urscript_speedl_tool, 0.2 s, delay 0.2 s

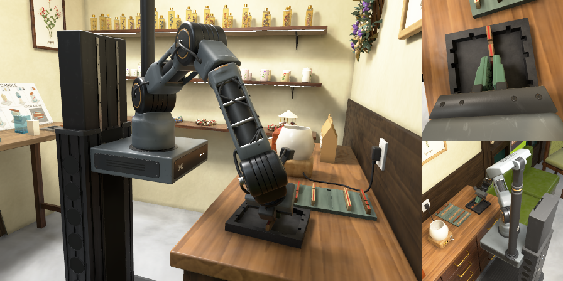R 159 291 667, 30 66 69, 92 0 -40, 7. Base. Camera 1156, 1 20 98, 100 -3 0

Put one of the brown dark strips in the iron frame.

speedl(in_tool([-0.014, 0.000, 0.012, 0.00, 0.00, 0.00]), a=5)
rq_move(254)
set_base([0.000, 0.000, 0.00])
